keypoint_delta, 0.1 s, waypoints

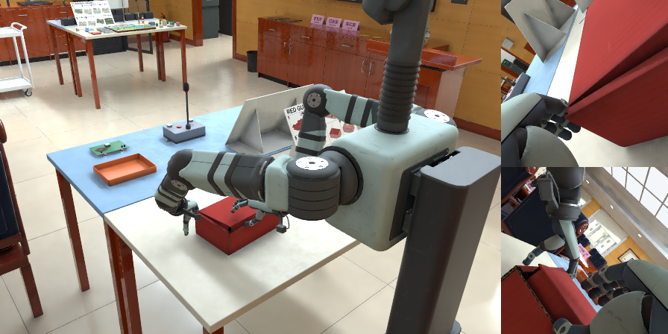R -2 749 1127, -50 84 22, -75 -55 36, 45, tips 19 25 103, 18 82 105, 3 82 106, -11 82 102. L -175 802 1175, 4 99 14, -25 15 -96, 70, tips 13 2 104, 17 -81 105, 3 -81 105, -10 -81 103. Base. Camera 1629, 1 45 89, 100 -2 0

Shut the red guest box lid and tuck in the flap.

R504500497531521487475483512t489448492i500501500m500501500r500501500 L501499500501500505499501496t500500500i500500500m500500500r500500500 B500500500
